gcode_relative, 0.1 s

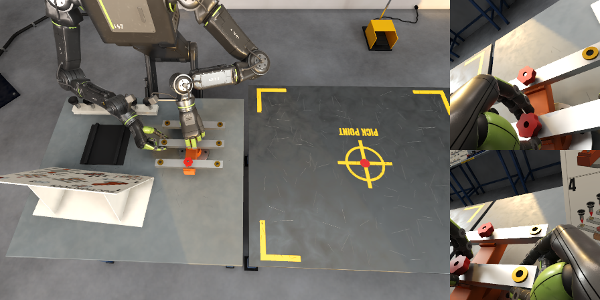R 431 107 81, 2 84 -54, 100 -2 -1, 14, tips 15 25 124, 15 64 125, 6 45 62, -10 43 56, -22 42 51. L 427 213 105, 0 0 -100, -96 -30 0, 29, tips 15 -25 125, 24 -68 126, 7 -68 126, -10 -40 66, -21 -39 59. Base. Camera 897 385 965, -45 -4 -89, -5 100 -3

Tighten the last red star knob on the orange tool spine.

T1 G91 G1 X-0.4 Y0.3 Z0.2 A0.0 B0.0 C0.0 S0.3
T2 G91 G1 X0.4 Y0.0 Z-0.5 A0.2 B0.1 C-11.1 S13.1
T2 M100 (thumb) 0.0 -5.3 -0.9
T2 M100 (index) -0.9 4.1 -0.8
T2 M100 (middle) 0.0 4.2 -0.9
